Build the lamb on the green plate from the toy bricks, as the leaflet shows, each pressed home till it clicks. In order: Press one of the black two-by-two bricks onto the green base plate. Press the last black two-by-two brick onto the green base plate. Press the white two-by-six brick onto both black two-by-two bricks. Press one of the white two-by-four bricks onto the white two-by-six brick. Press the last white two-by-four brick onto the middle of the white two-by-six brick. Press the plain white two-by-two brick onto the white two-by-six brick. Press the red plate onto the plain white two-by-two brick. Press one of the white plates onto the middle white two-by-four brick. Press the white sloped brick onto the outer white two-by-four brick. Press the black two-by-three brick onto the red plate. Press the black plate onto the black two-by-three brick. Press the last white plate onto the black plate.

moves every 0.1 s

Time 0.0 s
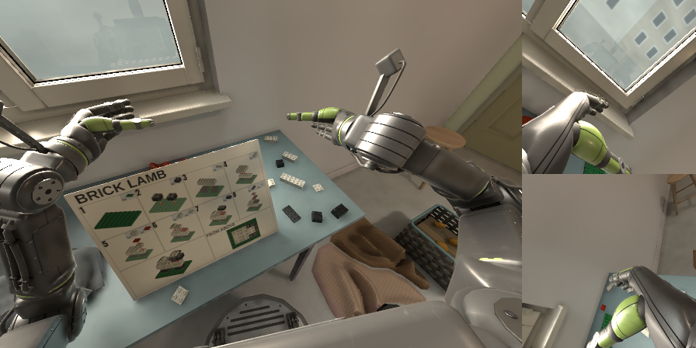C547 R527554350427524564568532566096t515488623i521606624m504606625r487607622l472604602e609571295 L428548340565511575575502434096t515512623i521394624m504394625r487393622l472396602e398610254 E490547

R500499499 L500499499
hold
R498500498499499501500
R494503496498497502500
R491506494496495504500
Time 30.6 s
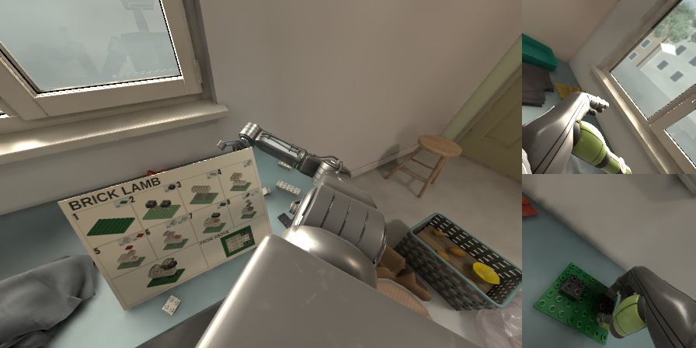C544 R475628402499600500456499590014t516527624i516567625m506545563r490543556l478542551e551592341 L368549247486511598599502514096t515512623i521394624m504394625r487393622l472396602e414611168 E441544

R500505499
R500508499
R500511499
R500514499
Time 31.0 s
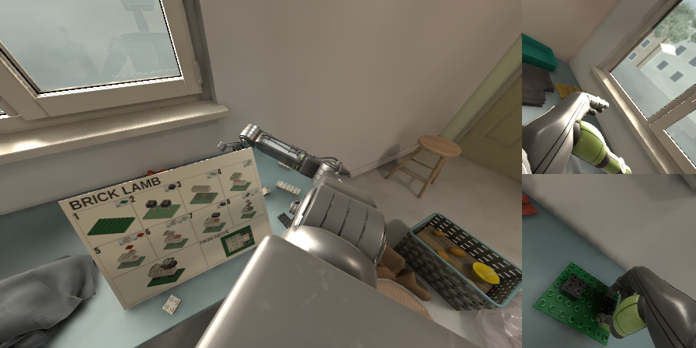C544 R475629402498600501456499590014t516527624i516566625m506545563r490543556l478542551e551593341 L368549247486511598599502514096t515512623i521394624m504394625r487393622l472396602e414611168 E441544

R500513499
Rt503535485
R500507499
R500501499
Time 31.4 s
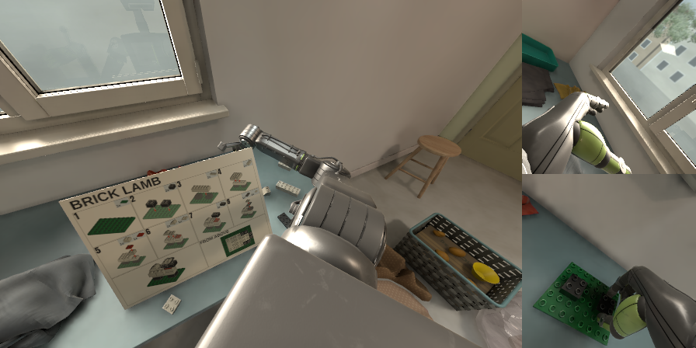C544 R475629402498600501456499590014t516527624i516567625m506545563r490543556l478542551e551593341 L368549247486511598599502514096t515512623i521394624m504394625r487393622l472396602e414611169 E441544

R500501499
R500501499
hold
hold
R500500499t503527491i504473490
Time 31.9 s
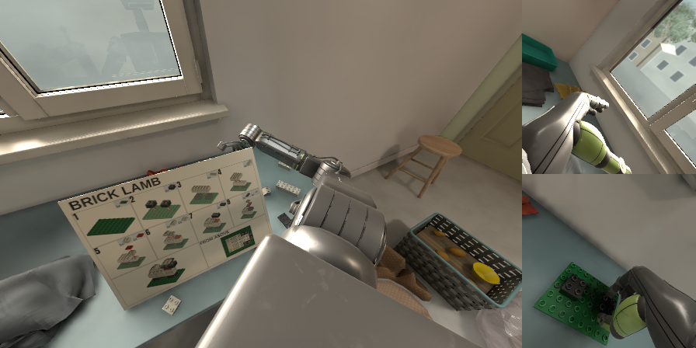C544 R475629402499600500456499590014t516527624i516567625m506545563r490543556l478542551e551593341 L368549247486511598599502514096t515512623i521394624m504394625r487393622l472396602e414611168 E441544

R500498499t501509498i501490498
R500498499t500499500i499501500
R500497499t500497500i498503500
R501490499500502501500t500496500i499505500
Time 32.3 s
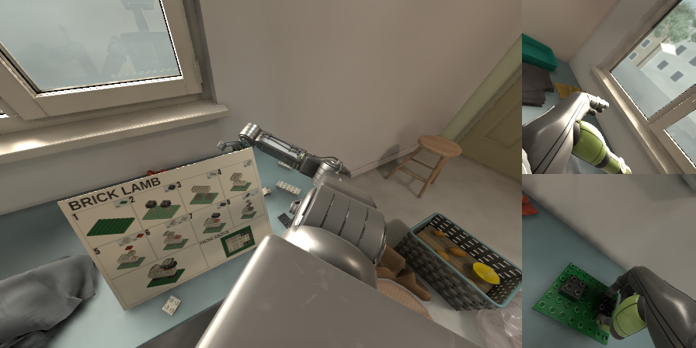C544 R475628401499600500456500590018t515524624i516570626m506545563r490543556l478542551e551592341 L368549247486512598599502514096t515512623i521394624m504394625r487393622l472396602e414611168 E441544

R503482498499505502500t500489500i499511500m500499505r500498504l500498503
R509479495498510505500t500491500i499509500m500498507l500499503
R515480492497514507500t500494500i499504500m500498507r500498507l500499504
R522486489497516508500t500499500m500500506r500500504
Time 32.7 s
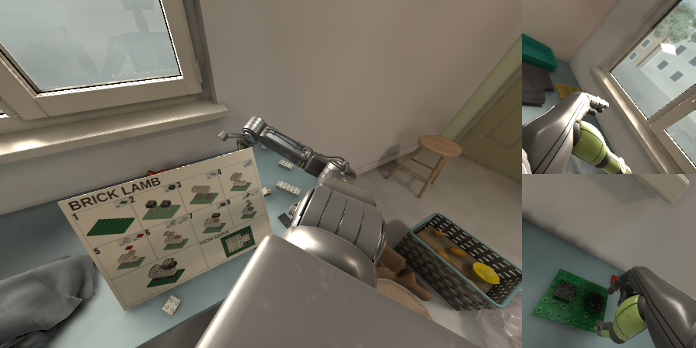C544 R479620399490599498472500596031t515515624i515578626m506543570r490541561l478541555e554591340 L368549247486512598599502514096t515512623i521394624m504394625r487393622l472396602e414611168 E441544

R527492485497516509500m500500505r500500502l501498504
R533498481498516509500r500500502l501499504
R538501479499516509500l501499503
R542503476499516509500r500500502
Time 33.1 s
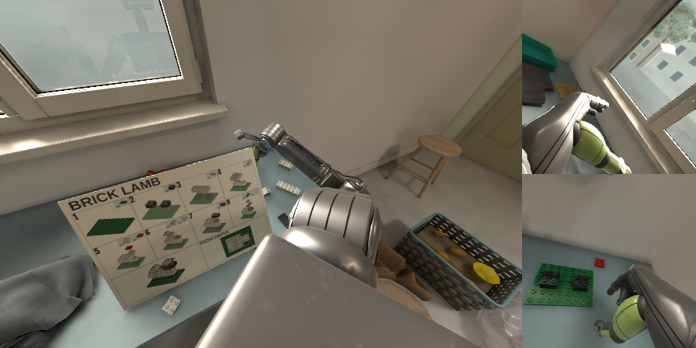C544 R494619391475597499496500600030t515515624i515578626m506543574r490541564l479539559e564600327 L368549247486512598599502514096t515512623i521394624m504394625r487393622l472396602e414611168 E441544

R544504474500516508500r500500502l500500501
R546504472500516508500
R545504472501516509500e516519443
R542502473502516509500
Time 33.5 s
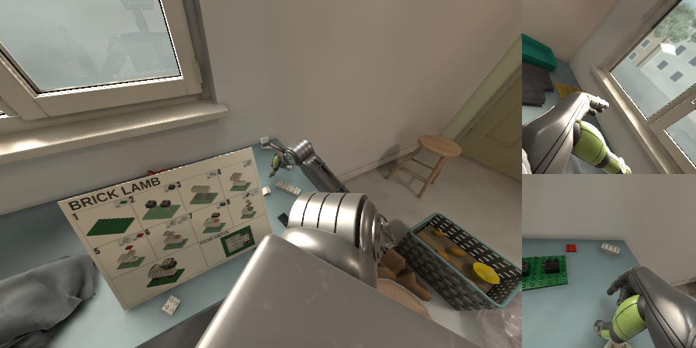C544 R513621380463593508520500598030t515515624i515578626m506543574r490541566l478539559e572610304 L368549247486511598599502514096t515512623i521394624m504394625r487393622l472396602e413611168 E441544

R539500474502516508500
R534498477502516508500
R528498480502516508500
R520499485503515508500
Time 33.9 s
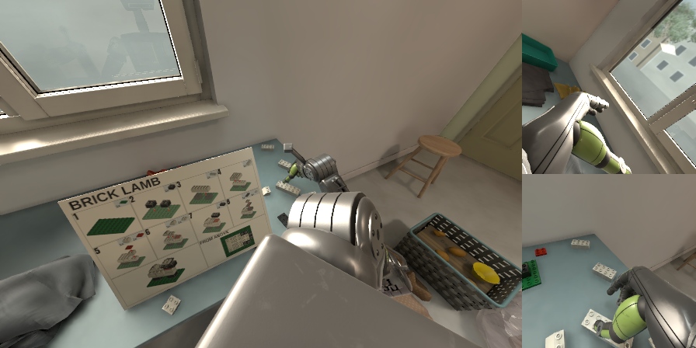C544 R527620371455587521543500590030t515515624i515578626m506543574r490541566l478539559e572616282 L368549247486511598599502514096t515512623i521394624m504394625r487393622l472396602e413611168 E441544

R512500490503513506500
R505501495502508503500
hold
R499500500
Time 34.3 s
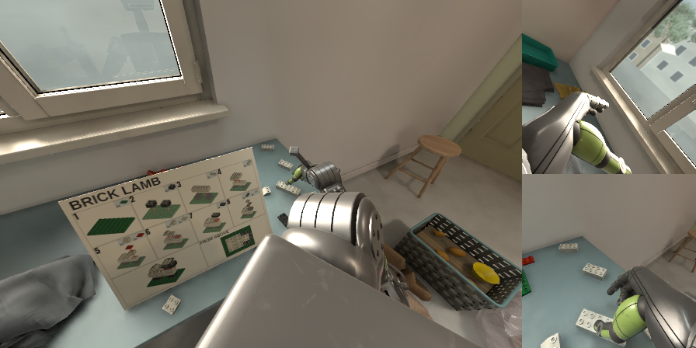C544 R529621370454584528552500586030t515515624i515578626m506543574r490541566l478539559e568619275 L368549247486511598599502514096t515512623i521394624m504394625r487393622l472396602e413611168 E441544

hold
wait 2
R499500501
hold
R498500501
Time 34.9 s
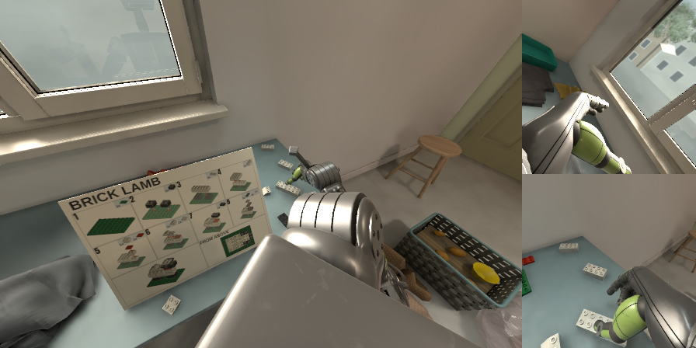C544 R529621370454584528551500586030t515515624i515578626m506543574r490541566l478539559e568619275 L368549247486511598599502514096t515512623i521394624m504394625r487393622l472396602e413611168 E441544

hold
hold
hold
R498503493500500501500t500503500i500495499
R495507486t500508499i501490498m500500498r500500499l501500499
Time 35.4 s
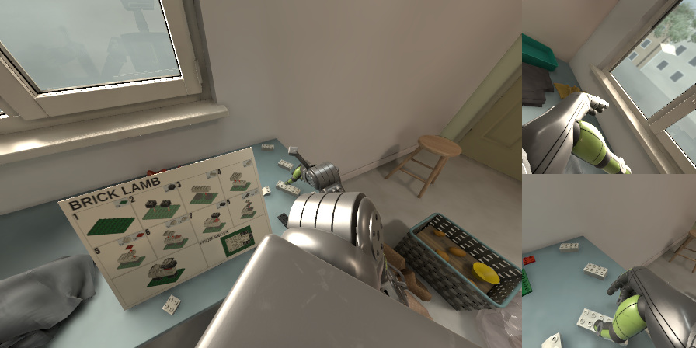C544 R528621369453584528551500586029t515516624i515577626m506543574r490541566l478539559e568619274 L368549247486511598599502514096t515512623i521394624m504394625r487393622l472396602e413611168 E441544

R495514487t500503500i500496500m500501500r500499500l501500500e497499478
R497520492t500499500i500503500m500500501e502495480
R499520497r500500501e505494486
R500515499t500498500i500503500e505495492
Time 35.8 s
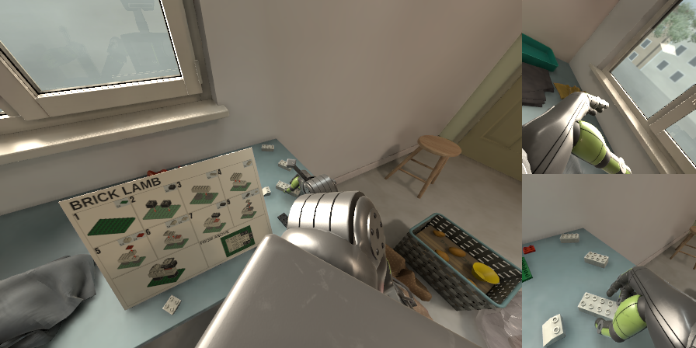C544 R527629365453584528551500586026t515518624i515575625m506543574r490540566l479539559e568618266 L368549247486511598599502514096t515512623i521394624m504394625r487393622l472396602e414611168 E441544

R499508500e504497496
hold
hold
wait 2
R500499501
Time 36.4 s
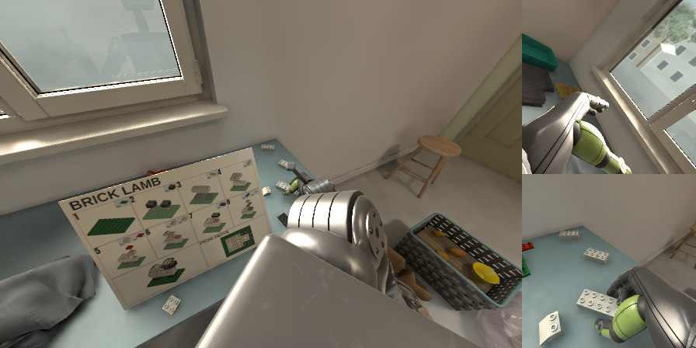C544 R527631365453584528551500586027t515517624i515576625m506543574r490540566l479539559e569617265 L368549247486511598599502514096t515512623i521394624m504394625r487393622l472396602e414611168 E441544

hold
R500499501
hold
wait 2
Rt500505500i500495500
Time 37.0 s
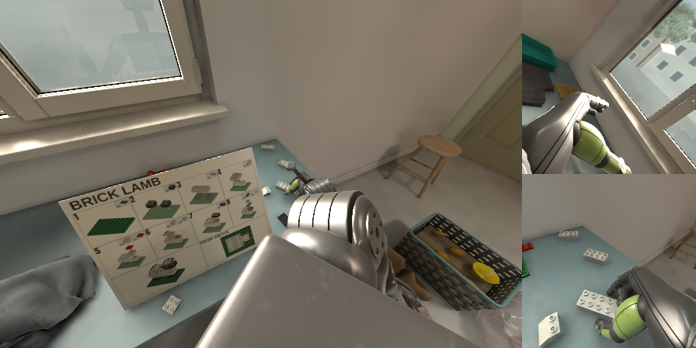C544 R527631365453584528551500586027t515518624i515576625m506543574r490540566l479539559e569617265 L368549247486511598599502514096t515512623i521394624m504394625r487393622l472396602e414611168 E441544

hold
Rt500505500
Rt500504500i500496500
Rt500503500i500496500
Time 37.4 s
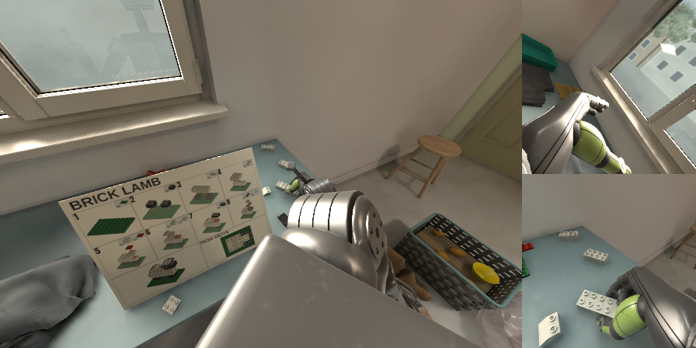C544 R527631365453584528551500586018t515524624i515570625m506543574r490540566l479539559e569617265 L368549247486511598599502514096t515512623i521394624m504394625r487393622l472396602e414611168 E441544

Rt500503500i500496500
Rt500504500i500495500
Rt500506499i500494499m500500499
Rt501519495i502481494m500500497r500500497l500500498
Rt503531488i505469487
R498495501500498500500t504534486i506467485m500500497r500500497l500500497
R496488503500494500500t504535486i506466485m500500497r500500497
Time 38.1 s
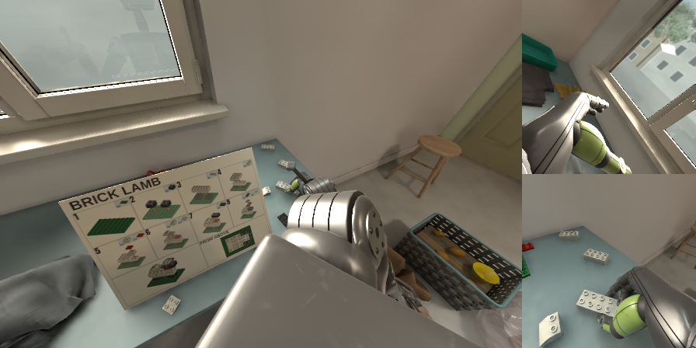C544 R527630365453584527550500586013t515527624i516567625m506543571r490540563l479539557e570617266 L368549247486511598599502514096t515512623i521394624m504394625r487393622l472396602e414611168 E441544

R492481506500489500500m500500497r500500497l501501498
R486477511500485500500m500500497r500500497l501501498
R479477516500484500500m500500497r500500497l500501498
R472480520500483500500
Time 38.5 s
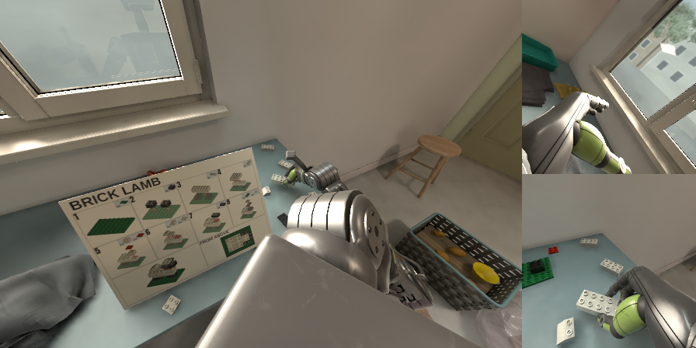C544 R522623369449584519535500594013t515527624i516567625m506543568r490540560l479540555e577612278 L368549247486511598599502514096t515512623i521394624m504394625r487393622l472396602e414611168 E441544

R466484523500483500500m500500497r500501497l500500498
R462489525500483500500
R459493526500484500500m500501497l500501498e495489551
R458497526501485500500e492488548
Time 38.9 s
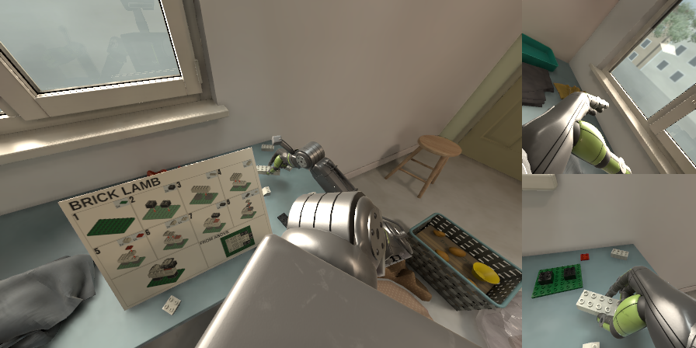C544 R505617379446584503507501600013t515527624i516567625m506544564r490541557l479541552e577607300 L368549247486511598599502514096t515512623i521394624m504394625r487393622l472396602e414611168 E441544

R458501525501485500500r499501499l500501499
R458503524500485501500
R457504523500485501500
R456505522501485500500
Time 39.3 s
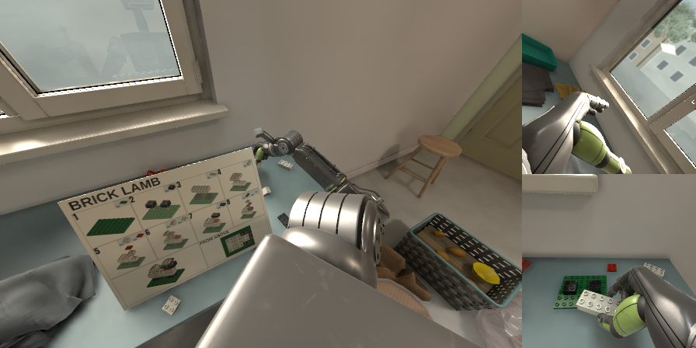C544 R489617388446584492487501599014t515527624i516567625m506544563r490542556l478542551e570602319 L368549247486512598599502514096t515512623i521394624m504394625r487393622l472396602e414611168 E441544

R458506520501485500500
R463505517500484501500
R471504512500485501500
R480504507501487500500
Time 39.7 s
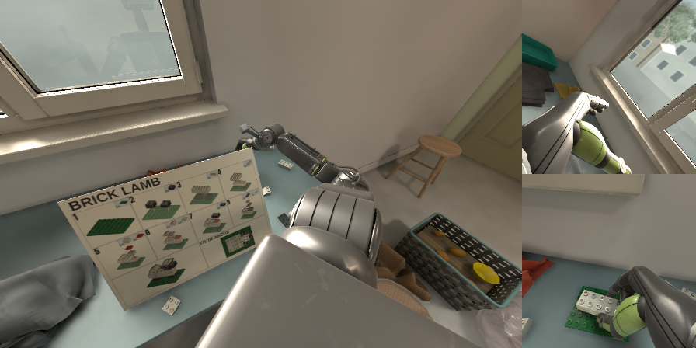C544 R471620397450584478461501592014t515527624i516567625m506544563r490542556l478542551e561595334 L368549247486512598599502514096t515512623i521394624m504394625r487393622l472396602e414611168 E441544

R488504503501491500500
R494502501500495501500
R497500500500498501500
hold
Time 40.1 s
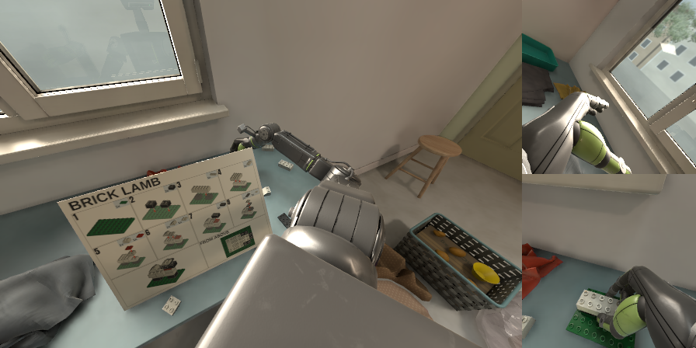C544 R468621398451583474453500588014t515527624i516567625m506544563r490542556l478542551e557594336 L368549247486512598599502514096t515512623i521394624m504394625r487393622l472396602e414611168 E441544

hold
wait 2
R500499498
R501499497
hold
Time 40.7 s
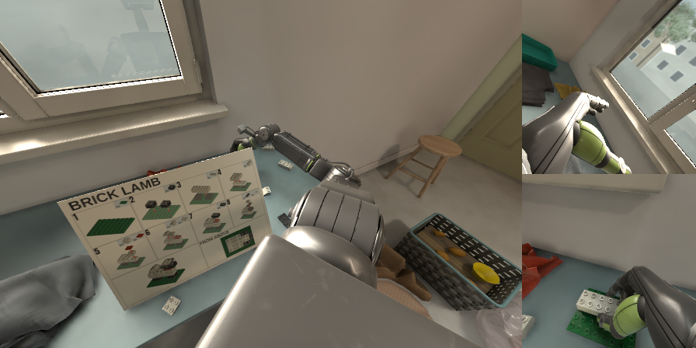C544 R468622397451584474453500588014t515527624i516567625m506544563r490542556l478542551e557594336 L368549247486512598599502514096t515512623i521394624m504394625r487393622l472396602e414611168 E441544

hold
hold
R500499501500501499500
R501500502500502499500
R501501501
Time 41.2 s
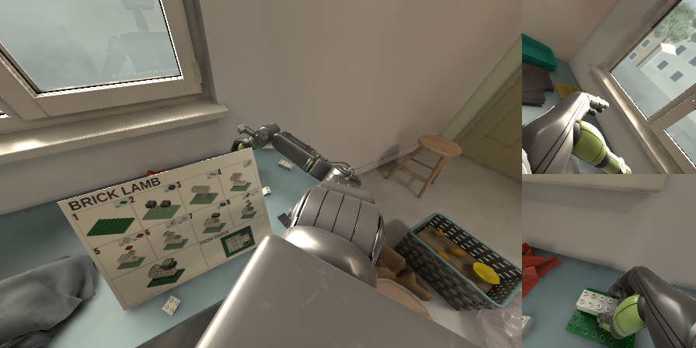C544 R468622398452584475454501589014t515527624i516567625m506544563r490542556l478542551e557594336 L368549247486512598599502514096t515512623i521394624m504394625r487393622l472396602e414611168 E441544

R500502500
R499502499
R499501499
hold
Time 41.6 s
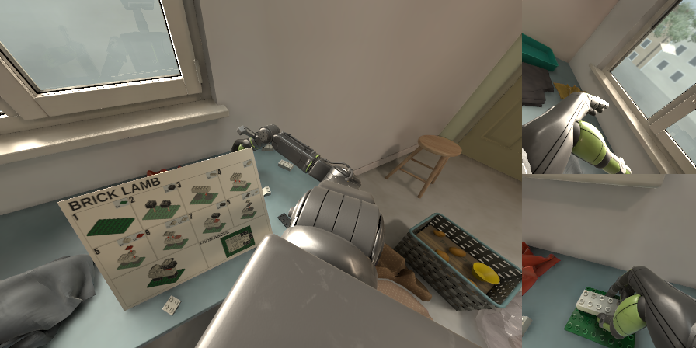C544 R468623398452584475455501589014t515527624i516567625m506544563r490542556l478542551e557595336 L368549247486512598599502514096t515512623i521394624m504394625r487393622l472396602e414611168 E441544

R500500500
hold
R500500499
hold
hold
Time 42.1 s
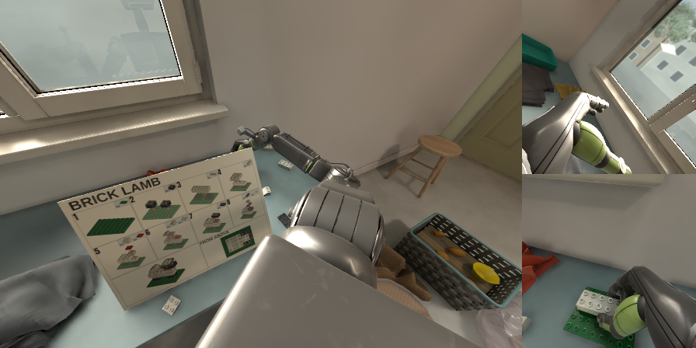C544 R468623398452584475455500589014t515527624i516567625m506544563r490542556l478542551e557595336 L368549247486512598599502514096t515512623i521394624m504394625r487393622l472396602e414611168 E441544

R500504499
R500508498
R500512498
R500516499
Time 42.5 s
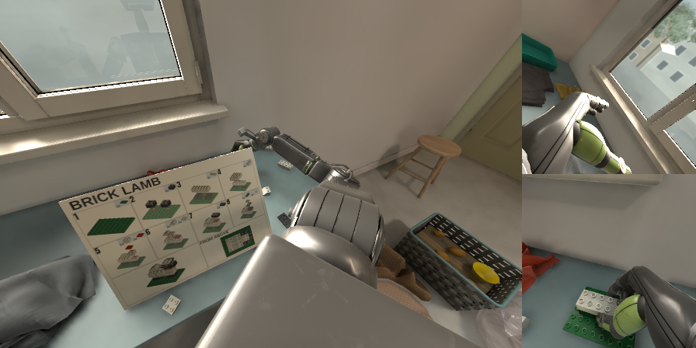C544 R468624399450583476455499589013t517527624i516567625m506544563r490542556l478542551e557596336 L368549247486511598599502514096t515512623i521394624m504394625r487393622l472396602e413611169 E441544

R500517498
R499515499499500498500
R499507498
R499500498
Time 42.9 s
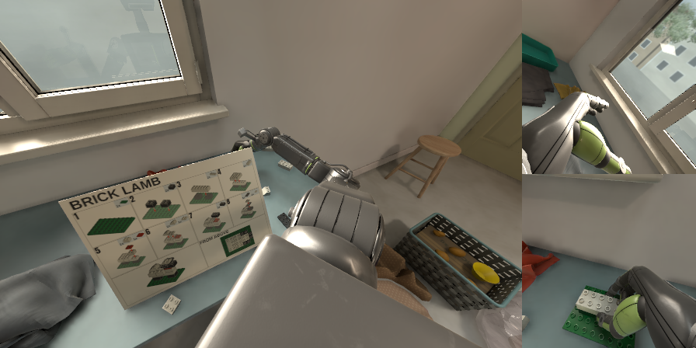C544 R468625399451584476455499589013t517527624i516567625m506544563r490542556l478542551e556596336 L368549247486511598599502514096t515512623i521394624m504394625r487393622l472396602e413611169 E441544

R499499499
hold
hold
R500498499t503527491i504473490m500501500r500501500
R500497499t501509498i501490498m500501500
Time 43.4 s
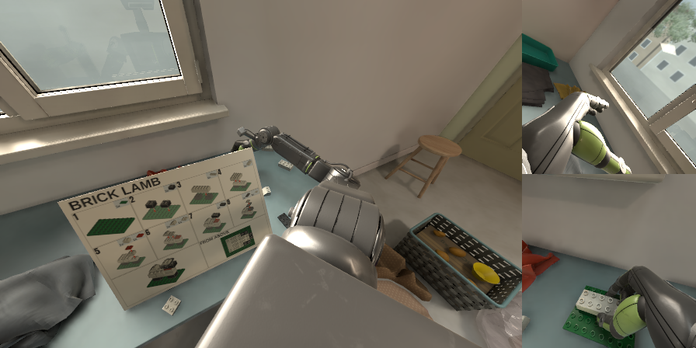C544 R468624398452584475455501589014t516527624i517567625m506545563r490542556l478542551e557595336 L368549247486512598599502514096t515512623i521394624m504394625r487393622l472396602e414611168 E441544

Rt500499500i499501500m500499500r500499500
R500496499t500497500i497503500m500499500r500499500
R500489500502502497500t500495500i499505500
R502482502503504494500t500488500i499511500m500499505r500500503l500499501
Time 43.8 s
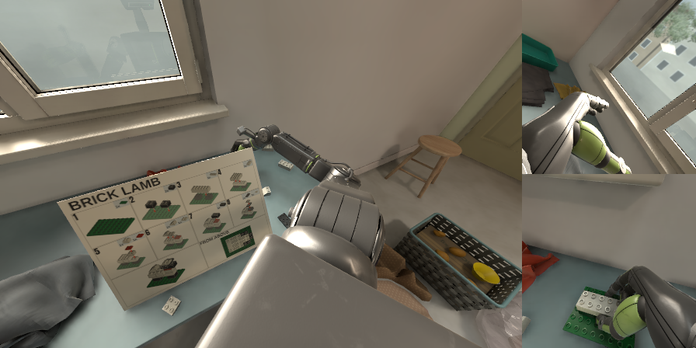C544 R468623398453585476456500590019t516524624i516571626m506544563r490541556l478542551e557594336 L368549247486512598599502514096t515512623i521394624m504394625r487393622l472396602e414611168 E441544

R506480505505507490500t500491500i499508500m500500506r500499504l501498505
R511481509506509487500i499504500m500500506r500499508l500499504e505476511
R519485513505510486500t499500500m500500506l500499503e505475511
R525490516505511485500m500500505l500500502
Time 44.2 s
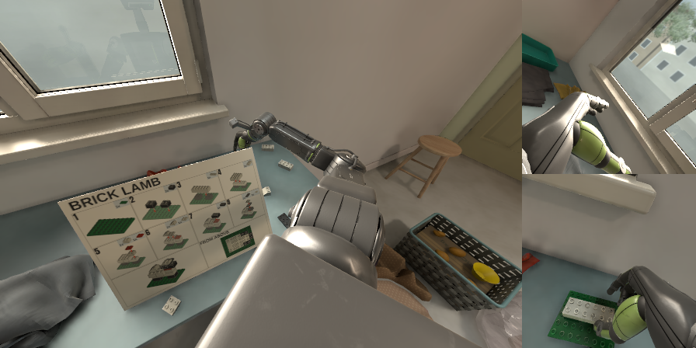C544 R474615403466593488467500595031t515515624i515578626m506543570r490540564l478540556e559585341 L368549247486512598599502514096t515512623i521394624m504394625r487393622l472396602e414611168 E441544

R531495520505511485500r500500502
R536497523504510485500l500500502
R539501525503510485500r500500501
R539504527503510484500l500500502
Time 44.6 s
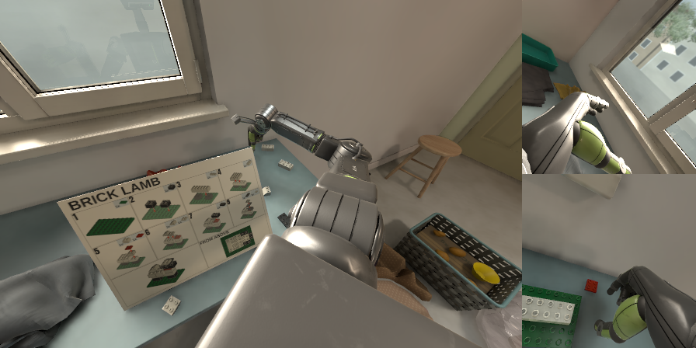C544 R490615414487599498483500599030t515516624i515578626m506544574r490540566l478540558e561577343 L368549247486512598599502514096t515512623i521394624m504394625r487393622l472396602e414611168 E441544

R537505527502510484500l501500501
R534504527502510484500
R528504525501510484500l501499501
R521505523501510485500
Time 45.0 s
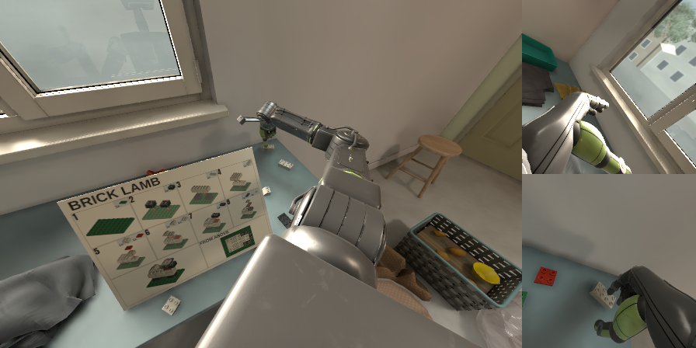C544 R506617426511599500499500600030t515516624i515578626m506544574r490540566l479540559e556572347 L368549247486512598599502514096t515512623i521394624m504394625r487393622l472396602e414611168 E441544

R513505517500509486500
R506506511500508487500
R501503506500505492500
hold
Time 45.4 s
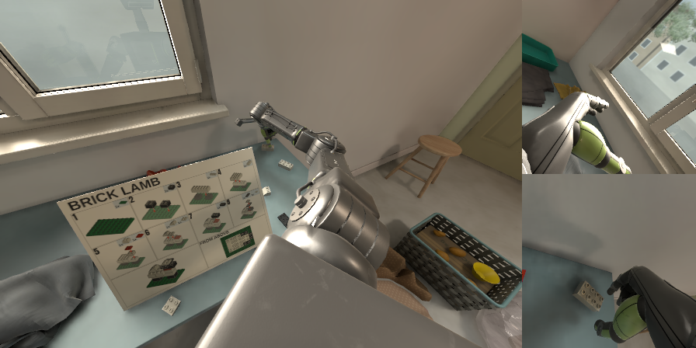C544 R511620431527596497510500600030t515516624i515578626m506544574r490540566l479539560e545577350 L368549247486512598599502514096t515512623i521394624m504394625r487393622l472396602e414611168 E441544

hold
hold
R496502505i500498499
R492507511t501505500i501494499l500500499
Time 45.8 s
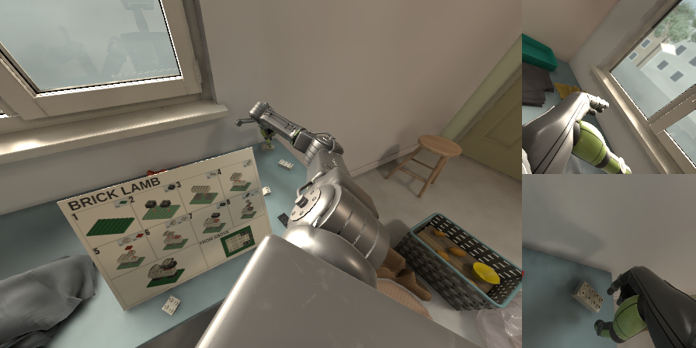C544 R510620433527596497511500599030t515516624i515577626m506544574r490540566l479539560e543578350 L368549247486512598599502514096t515512623i521394624m504394625r487393622l472396602e413611168 E441544

R492514509t500501500i500499500l500501500
R495519504t500506499i500494499r500500499l500500499
R498518501501500500500t500499500i500502500r500500501l500500501
R500513500i500502500r500500501
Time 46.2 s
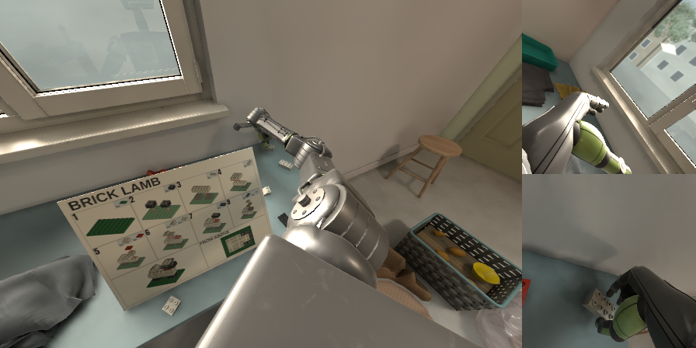C544 R508628435528596497511500599023t515520624i515572625m506544574r490540566l479539559e537582350 L368549247486512598599502514096t515512623i521394624m504394625r487393622l472396602e414611168 E441544

R501506499
hold
Rr500500499l500500499
R500498499
Rt500505500i500496500
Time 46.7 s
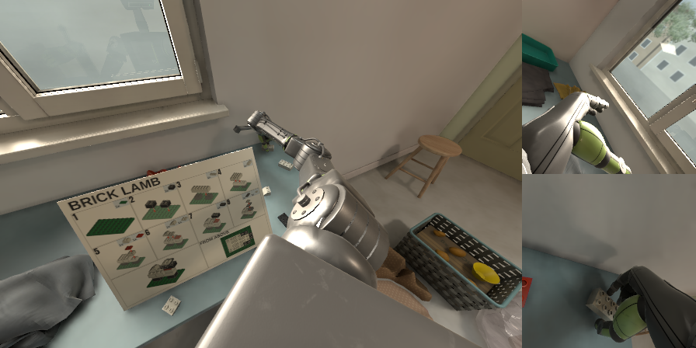C544 R508630436527596497511500599027t515518624i515576625m506544574r490540566l478539560e537583350 L368549247486512598599502514096t515512623i521394624m504394625r487393622l472396602e414611168 E441544

hold
Rt500505500i500496500
Rt500504500i500496500
Rt500504500i500496500
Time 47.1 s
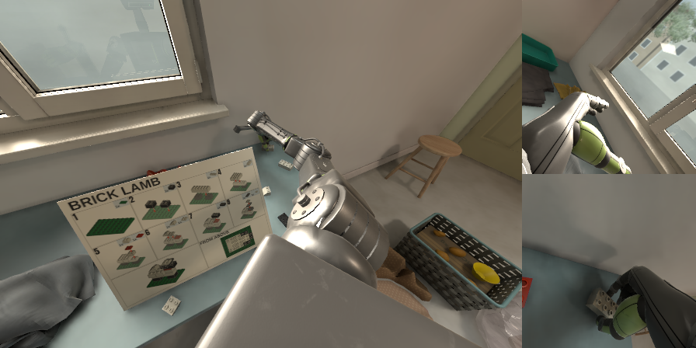C544 R508630436527596497511500599019t515523624i515571625m507544574r490540566l478539559e537583350 L368549247486512598599502514096t515512623i521394624m504394625r487393622l472396602e414611168 E441544

Rt500504500i500496500
Rt500504500i500496500
Rt500506499i500494499
Rt502520494i503480494m500500498r500500498l501500498
Rt503532487i505469487m500500497r500500497
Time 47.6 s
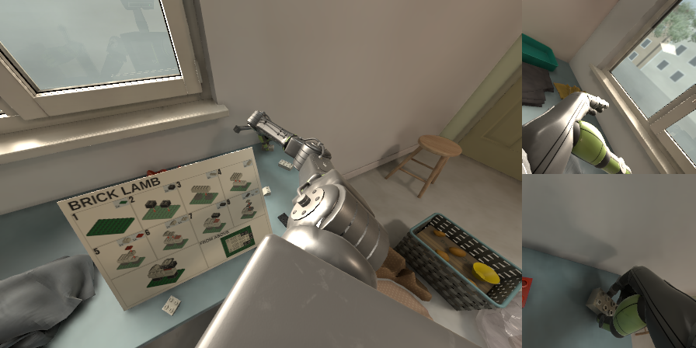C544 R508630436527596497511500599014t515527624i516568625m507544573r490540565l479539558e537583350 L368549247486512598599502514096t515512623i521394624m504394625r487393622l472396602e414611168 E441544

R500497498t504534485i506467485m500500497r500500497l501501497
R499492498500497500500t504534486i506465485m500500497r500500497
R498485497500493500500m500500497r500500497l501500498
R495483495500487500500m500500497r500500497l500500498
